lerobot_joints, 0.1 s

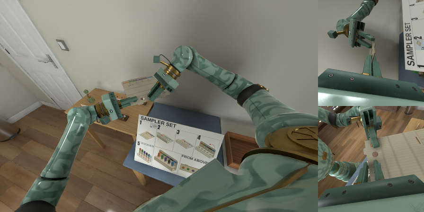R joints 58 54 -44 106 -101 93 -71, 446 -180 391, 3 71 -70, 100 -5 -1, 17. L joints 40 6 -36 85 117 -65 47, 476 -111 378, 1 -100 -1, -4 1 -100, 1. Torso joints 438. Base. Head -28 45. Camera 108 -38 697, 62 -33 -71, -47 -88 0
{"right_j1.pos": 58.4, "right_j2.pos": 54.4, "right_j3.pos": -43.7, "right_j4.pos": 106.0, "right_j5.pos": -101.2, "right_j6.pos": 93.3, "right_j7.pos": -71.4, "right_grip.pos": 15, "left_j1.pos": 39.7, "left_j2.pos": 5.7, "left_j3.pos": -35.5, "left_j4.pos": 84.6, "left_j5.pos": 117.3, "left_j6.pos": -64.8, "left_j7.pos": 46.7, "left_grip.pos": 1, "t1.pos": 437.5, "forward.pos": 0.0, "left.pos": 0.0, "turn_left.pos": 0.0, "pan.pos": -28.0, "tilt.pos": 45.0}

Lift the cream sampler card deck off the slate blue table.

{"right_j1.pos": 58.8, "right_j2.pos": 54.3, "right_j3.pos": -44.2, "right_j4.pos": 105.7, "right_j5.pos": -101.6, "right_j6.pos": 93.7, "right_j7.pos": -71.4, "right_grip.pos": 29, "left_j1.pos": 39.5, "left_j2.pos": 5.6, "left_j3.pos": -35.3, "left_j4.pos": 84.6, "left_j5.pos": 117.6, "left_j6.pos": -64.7, "left_j7.pos": 46.4, "left_grip.pos": 0, "t1.pos": 437.5, "forward.pos": 0.2, "left.pos": 0.0, "turn_left.pos": 0.0, "pan.pos": -27.9, "tilt.pos": 45.0}
